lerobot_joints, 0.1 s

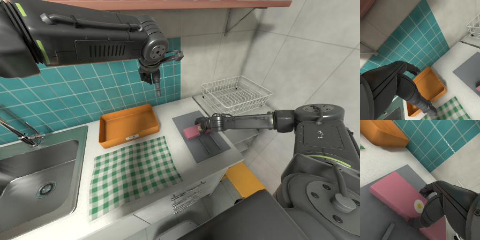R joints 78 71 -109 109 23 -40 76, 524 -334 38, 15 -4 -99, 99 1 15, 57, tips 12 3 105, 20 73 106, 5 73 105, -8 36 47, -18 35 43. L joints 128 -5 -114 72 99 -68 75, 558 -113 348, 0 0 -100, -100 0 0, 81, tips 13 11 103, 20 -89 104, 6 -90 105, -8 -34 56, -18 -33 50. Torso joints 826. Base. Camera 129 -35 589, 65 -28 -70, -39 -92 0
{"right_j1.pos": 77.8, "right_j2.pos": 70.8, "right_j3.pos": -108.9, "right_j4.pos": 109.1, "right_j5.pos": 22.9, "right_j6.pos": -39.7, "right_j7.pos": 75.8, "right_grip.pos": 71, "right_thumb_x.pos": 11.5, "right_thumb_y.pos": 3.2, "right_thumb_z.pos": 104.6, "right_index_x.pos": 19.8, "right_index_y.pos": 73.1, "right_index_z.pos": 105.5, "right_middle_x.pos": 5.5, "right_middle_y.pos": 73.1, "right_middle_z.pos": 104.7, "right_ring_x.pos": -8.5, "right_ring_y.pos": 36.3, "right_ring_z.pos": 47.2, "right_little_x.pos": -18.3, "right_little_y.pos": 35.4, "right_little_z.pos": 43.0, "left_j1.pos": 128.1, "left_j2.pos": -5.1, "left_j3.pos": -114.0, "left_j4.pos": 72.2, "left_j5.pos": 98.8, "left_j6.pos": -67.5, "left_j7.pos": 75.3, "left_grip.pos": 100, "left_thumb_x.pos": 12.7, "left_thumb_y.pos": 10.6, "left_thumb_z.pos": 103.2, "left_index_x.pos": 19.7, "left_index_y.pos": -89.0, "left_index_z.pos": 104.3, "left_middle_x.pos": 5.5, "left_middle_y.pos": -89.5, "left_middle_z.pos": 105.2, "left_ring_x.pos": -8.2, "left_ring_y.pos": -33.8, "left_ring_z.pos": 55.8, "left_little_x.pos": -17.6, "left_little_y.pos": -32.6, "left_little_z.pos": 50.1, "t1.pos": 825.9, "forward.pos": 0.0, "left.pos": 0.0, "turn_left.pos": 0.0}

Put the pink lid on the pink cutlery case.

{"right_j1.pos": 78.0, "right_j2.pos": 70.7, "right_j3.pos": -108.9, "right_j4.pos": 108.3, "right_j5.pos": 23.4, "right_j6.pos": -39.1, "right_j7.pos": 75.2, "right_grip.pos": 53, "right_thumb_x.pos": 13.5, "right_thumb_y.pos": 35.1, "right_thumb_z.pos": 99.6, "right_index_x.pos": 18.6, "right_index_y.pos": 57.3, "right_index_z.pos": 104.5, "right_middle_x.pos": 4.4, "right_middle_y.pos": 56.3, "right_middle_z.pos": 101.6, "right_ring_x.pos": -8.6, "right_ring_y.pos": 36.5, "right_ring_z.pos": 47.1, "right_little_x.pos": -18.0, "right_little_y.pos": 35.5, "right_little_z.pos": 43.1, "left_j1.pos": 128.1, "left_j2.pos": -5.1, "left_j3.pos": -114.0, "left_j4.pos": 72.2, "left_j5.pos": 98.8, "left_j6.pos": -67.5, "left_j7.pos": 75.3, "left_grip.pos": 100, "left_thumb_x.pos": 12.7, "left_thumb_y.pos": 10.3, "left_thumb_z.pos": 103.3, "left_index_x.pos": 19.7, "left_index_y.pos": -89.1, "left_index_z.pos": 104.2, "left_middle_x.pos": 5.6, "left_middle_y.pos": -89.6, "left_middle_z.pos": 105.2, "left_ring_x.pos": -8.2, "left_ring_y.pos": -33.8, "left_ring_z.pos": 55.6, "left_little_x.pos": -17.4, "left_little_y.pos": -32.6, "left_little_z.pos": 50.7, "t1.pos": 825.9, "forward.pos": 0.1, "left.pos": 0.0, "turn_left.pos": 0.0}
